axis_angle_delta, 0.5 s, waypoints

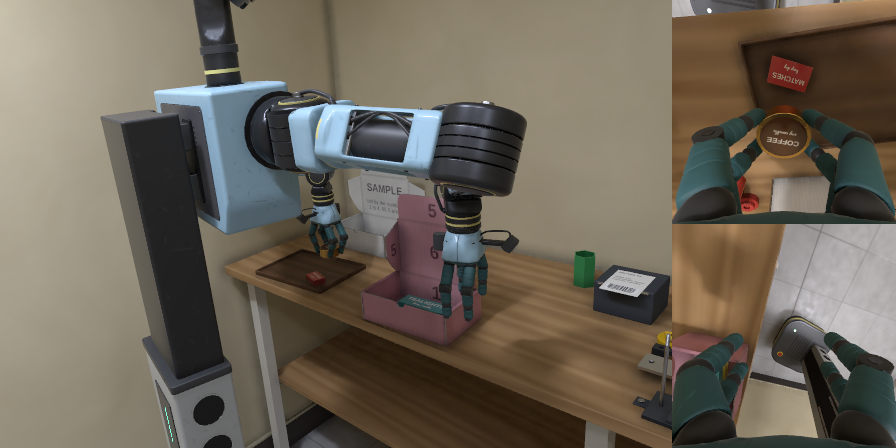R 331 -286 967, 0 -1 -100, -87 -50 0, 84, tips 19 -50 131, 19 50 131, -19 50 131, -19 -50 131. L 394 304 887, 1 0 -100, -13 99 0, 37, tips 19 26 131, 19 -27 131, -19 -28 131, -19 27 131. Base. Camera -290 -918 1410, 48 82 -31, 84 -53 -10

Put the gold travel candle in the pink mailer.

right position: 0.0 0.0 0.0; rotation: 0.41 -0.91 0.00 0.1; gripper: 8.4; index: 0.0 0.0 0.0; middle: 0.0 0.0 0.0; ring: 0.0 0.0 0.0
left position: -5.8 -12.0 1.8; rotation: 0.00 0.01 -1.00 38.6; gripper: 2.3; thumb: 0.0 -0.8 -0.2; index: 0.0 1.3 -0.3; middle: 0.0 1.3 -0.3; ring: 0.0 -1.3 -0.3
base: 0.0 0.0 0.0
